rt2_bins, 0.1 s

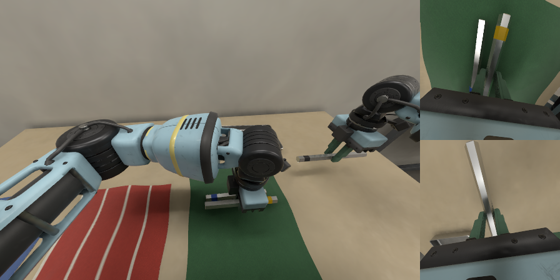R 506 -400 939, 1 0 -100, -99 -10 -1, 21. L 376 -86 894, 0 0 -100, -100 -9 0, 21. Base. Head 0 43. Camera 207 0 1286, 73 0 -68, 0 -100 0

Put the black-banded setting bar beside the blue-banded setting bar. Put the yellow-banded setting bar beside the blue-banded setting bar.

0 128 128 128 128 128 128 255 128 128 125 128 128 128 254 128 128 128 128 128
